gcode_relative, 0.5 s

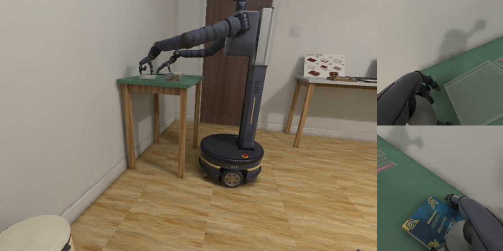R 651 -382 795, 0 25 -97, 100 9 3, 96, tips 15 0 125, 24 129 111, 4 129 120, -14 125 113, -37 121 88. L 711 41 827, 3 -21 -98, -100 -2 -2, 44, tips 15 -6 125, 15 -87 126, 6 -44 74, -10 -40 66, -21 -39 60. Base. Camera 249 1516 956, 8 -94 -34, -99 -9 4

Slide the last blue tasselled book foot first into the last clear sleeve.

T1 M100 (middle) 1.0 -16.9 3.3
T1 M100 (ring) 2.0 -20.0 5.5
T2 G91 G1 X0.0 Y0.0 Z0.0 A0.0 B0.0 C0.0 S43.6
